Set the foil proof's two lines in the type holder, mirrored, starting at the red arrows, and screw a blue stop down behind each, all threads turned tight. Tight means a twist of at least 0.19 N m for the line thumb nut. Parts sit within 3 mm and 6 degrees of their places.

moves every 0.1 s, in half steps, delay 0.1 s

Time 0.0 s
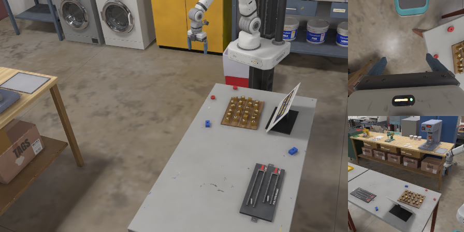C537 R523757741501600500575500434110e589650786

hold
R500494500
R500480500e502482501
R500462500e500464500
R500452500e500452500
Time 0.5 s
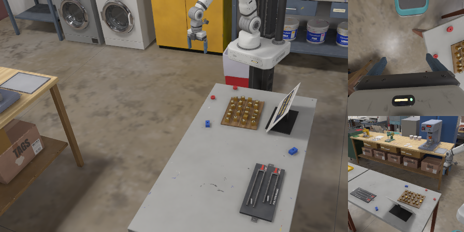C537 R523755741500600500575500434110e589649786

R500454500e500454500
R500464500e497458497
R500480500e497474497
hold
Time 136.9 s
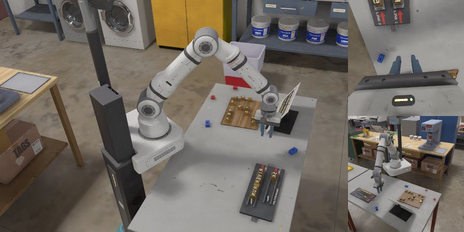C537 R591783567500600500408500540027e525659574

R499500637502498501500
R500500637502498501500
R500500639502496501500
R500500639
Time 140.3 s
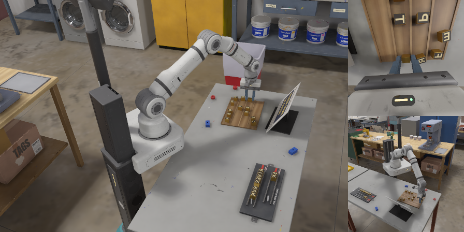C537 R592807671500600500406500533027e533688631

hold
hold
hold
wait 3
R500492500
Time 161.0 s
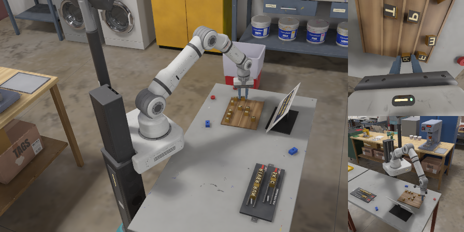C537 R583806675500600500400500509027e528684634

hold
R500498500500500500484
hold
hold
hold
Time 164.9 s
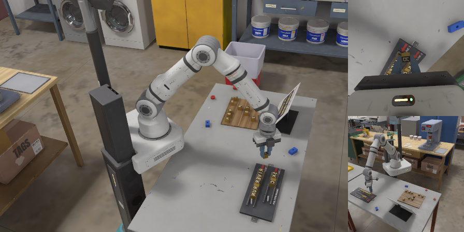C537 R584788533500600500599500515021e524662556

R503510391500564500500
R501518410498552499500
R501526435498538499500
R502532456498524499500
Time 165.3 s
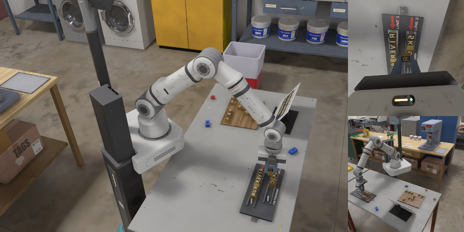C537 R585790510500600501595500469021e525668544

R503536480500512500500
R501536492
R501530498500502500500
R500524500
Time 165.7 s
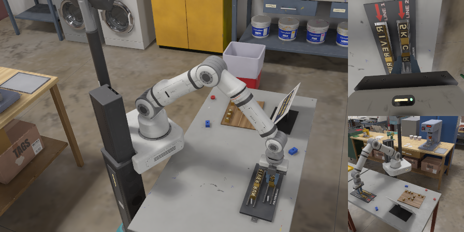C537 R585797504500600500591500458021e527674539

R501514503
R499506502
R500502500
hold
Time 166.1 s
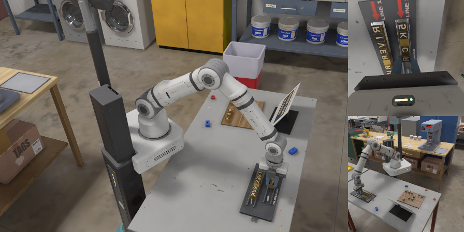C537 R585801504500600500591500458021e529676538

R500500500
hold
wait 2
R500502500
R500506500
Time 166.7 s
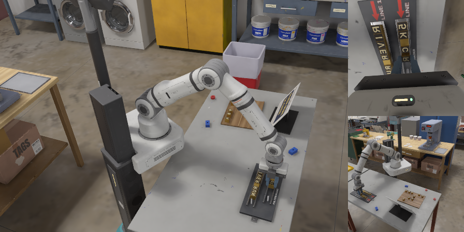C537 R585801504500600500591500458021e529676538

R500512500
R500516500
R501516503
R501512503
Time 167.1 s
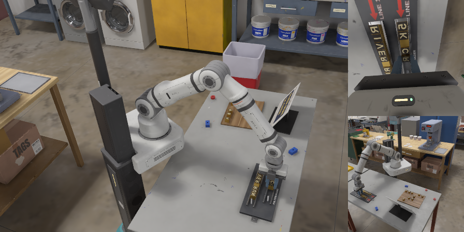C537 R585804504500600500591500458021e530677538

R501506503
R501502503
hold
hold
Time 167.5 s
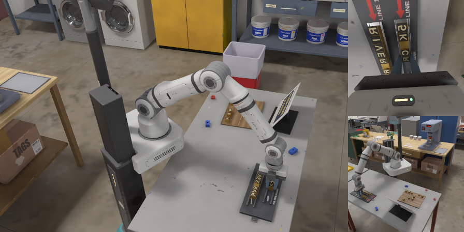C537 R585805504500600500591500458021e530678538

hold
R500502500500500500510
R500502500500500500506
hold
hold
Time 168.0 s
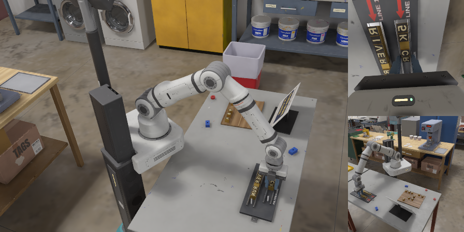C537 R585805504500600500591500458027e531679538

R498494499
R498488499
R498472506500498500500
R499450515500494500500
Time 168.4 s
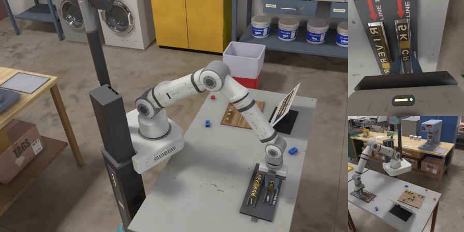C537 R585804504500600500591500458027e530678538

R496438537500488500500
R491442571500478500500
R487458601500466500500
R487478622500458500500
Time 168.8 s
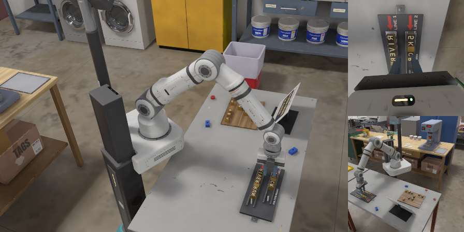C537 R584792514500600500595500469027e526669544

R483492632500456500500
R482498635500456500500
R482500635500454500500
R483500633502454501500
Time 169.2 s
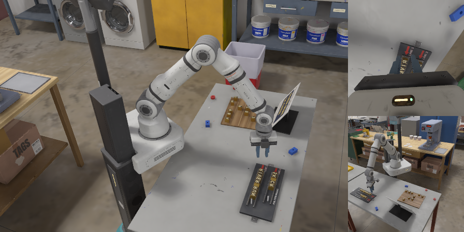C537 R581791542501600499600499500027e524661559

R485500634502456501500
R485500634502456501500
R484500636500454500500
R482500635500454500500
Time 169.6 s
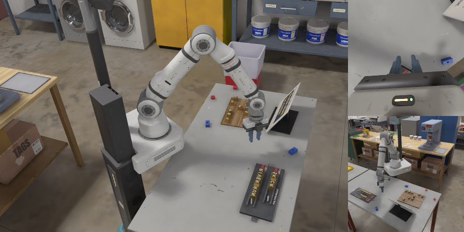C537 R578791569500600500595500532027e523657573

R483500633502456501500
R485500634502456501500
R485500634502456501500
R482500635500454500500
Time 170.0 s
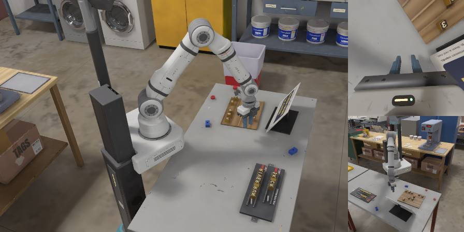C537 R575791597500600500580500560027e521655588

R482500635500454500500
R485500634502456501500
R485500634502456501500
R485500634502456501500
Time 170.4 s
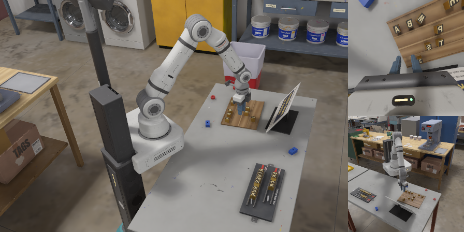C537 R571791625500600500556500583027e519657603

R485500634500456500500
R485502628500456500500
R487508616502460501500
R487516597502468501500
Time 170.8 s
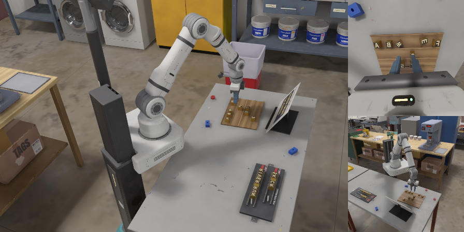C537 R568791652500600499528501596027e517661618

R491524571502476501500
R495530547502484501500
R498532525500492500500
R499528510
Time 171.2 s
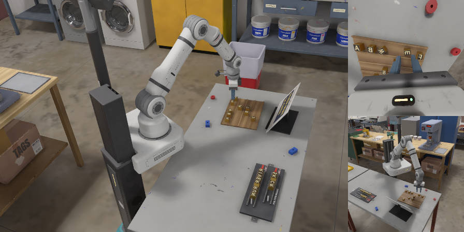C537 R567796665500600500512500599027e518667627

R499520502
R500512500
hold
R500502500
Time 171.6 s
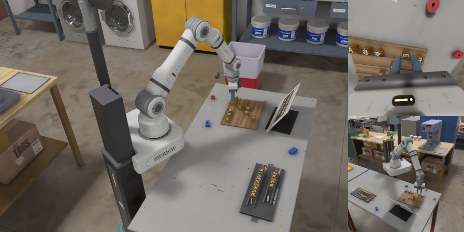C537 R567800666500600499512501599027e519670629

hold
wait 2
R500502500
R500506500
R500516500
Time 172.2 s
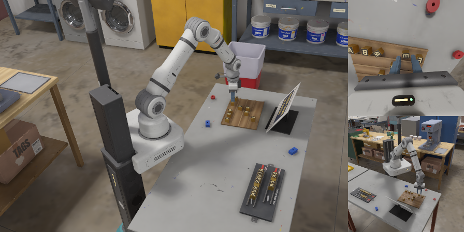C537 R567801666500600500512500599027e520670629

R500522500
R500524500
R500518500
R500510500
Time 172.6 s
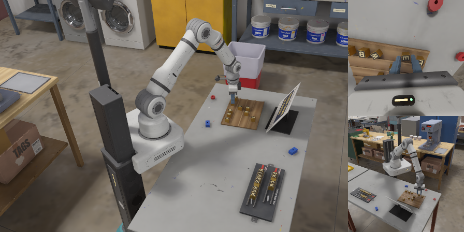C537 R567805666500600499512501599027e521672631

R501506498
hold
hold
R498498499500500500484
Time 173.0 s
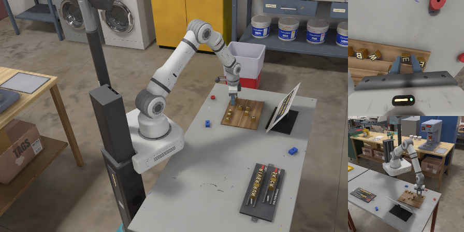C537 R567806666500600500512500599027e522674631

hold
hold
R500500500
hold
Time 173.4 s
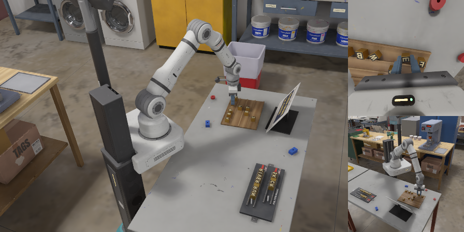C537 R567806666500600500512500599021e522673631

hold
R500492500
R500480500
R500454494
R501432484502504501500
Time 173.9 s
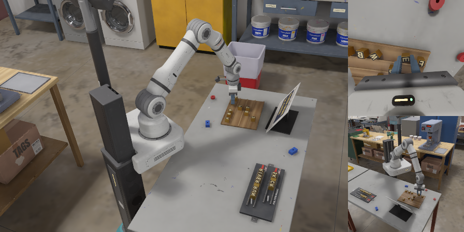C537 R567805666500600500512500599021e521672631

R504424455502514501500
R507432422500526500500
R511454392500536500500
R513474374500542500500
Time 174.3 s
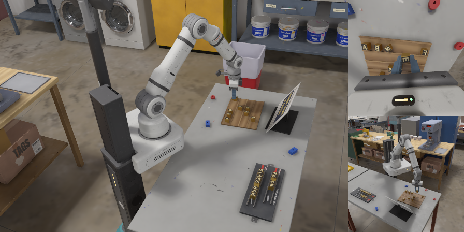C537 R568791657500600500521499598021e516662622

R516490364499544502500
R517496362497544501500
R515500362498544499500
R514500363498544499500
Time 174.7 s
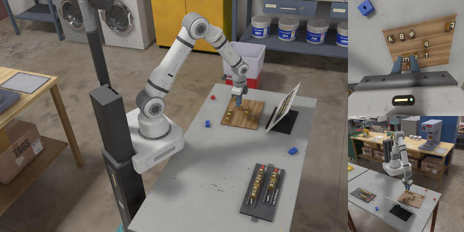C537 R570788630499600501550500587021e517656607

R514500363498544499500
R517500362498544499500
R517500362500544500500
R515500362500546500500
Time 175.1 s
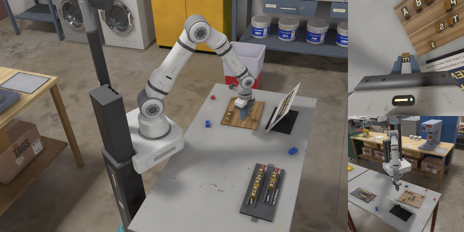C537 R573787602500600500574500567021e518654592

R515500362498546499500
R515500362498544499500
R515500362498544499500
R517500362500544500500
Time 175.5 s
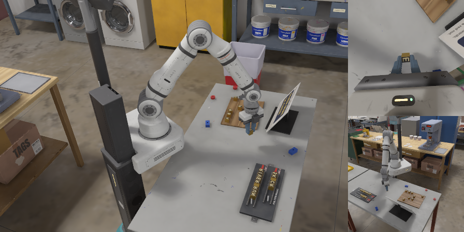C537 R576787574500600501592500540021e519654577

R517500362500544500500
R517500362497544501500
R517500362497544501500
R517500362498544499500
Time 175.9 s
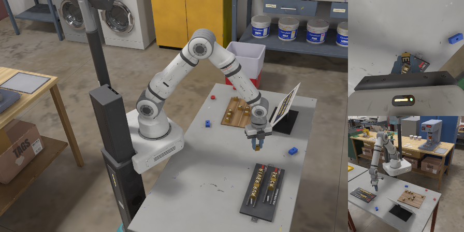C537 R578788546500600501600500509021e521657563

R516500364498544499500
R515502366498544499500
R513508380500540500500
R512518396500534500500
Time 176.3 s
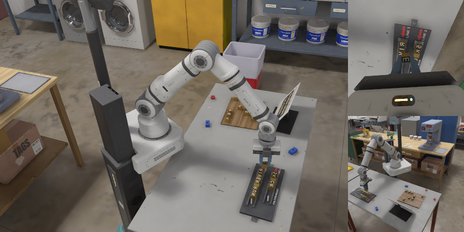C537 R581788518500600500597500478021e522663548

R509526423498524499500
R506534449498516499500
R504536474498508499500
R504536489500504500500
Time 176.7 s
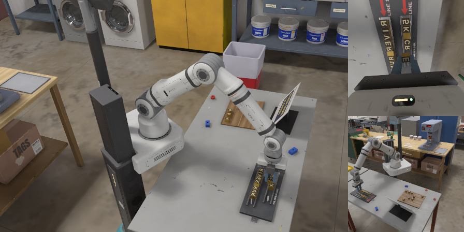C537 R583793501500600500592500460021e525671539

R501532496
R499526502
R499516502
R499508502
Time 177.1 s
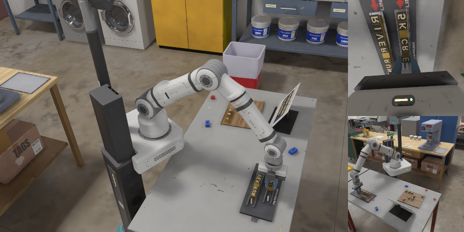C537 R583800499500600500591500458021e527676536

hold
R500500500
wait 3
R500502500
R500508500
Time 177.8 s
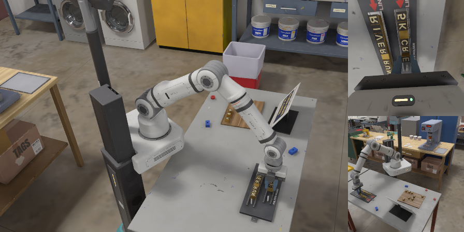C537 R583801499500600500591500458021e528676536

R500514500
R500516500
R501516503
R501512504
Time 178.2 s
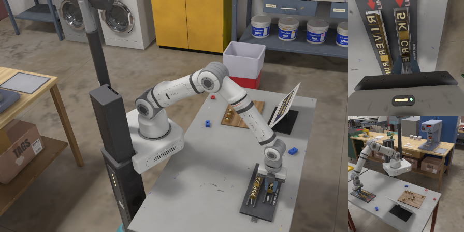C537 R583803499500600500591500458021e529678535

R501508504
R501504503
hold
hold
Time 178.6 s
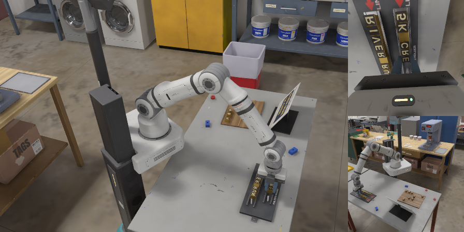C537 R583805500500600500591500458021e529679535

hold
R500502500500500500510
R500502500500500500506
hold
hold
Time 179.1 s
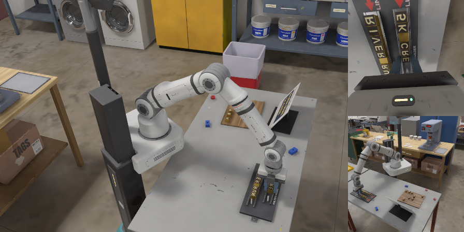C537 R583806500500600500591500458027e529679535

R500494500
R500488500
R499472504500498500500
R496450513500494500500
